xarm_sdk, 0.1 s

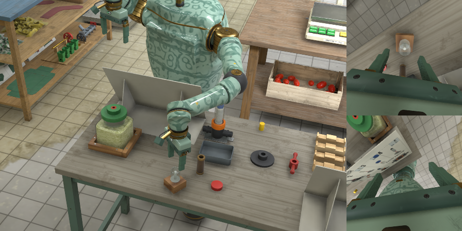R 400 -99 1173, 0 0 -100, 0 -100 0, 110. L 618 402 929, 0 -1 -100, -39 -92 1, 68. Base. Camera 1589 1124 2009, -64 -49 -59, -62 78 3
right.set_servo_cartesian([400.1, -98.5, 1172.9, -180.0, 0.1, 0.0])
right.set_gripper_position(850)
left.set_servo_cartesian([618.0, 402.4, 928.9, 179.5, -0.3, -23.0])
left.set_gripper_position(523)
base.move(0.0, 0.0, 0.0)

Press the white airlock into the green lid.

right.set_servo_cartesian([400.0, -98.5, 1172.9, -180.0, 0.0, 0.0])
left.set_servo_cartesian([617.7, 401.9, 929.0, 179.5, -0.4, -23.1])
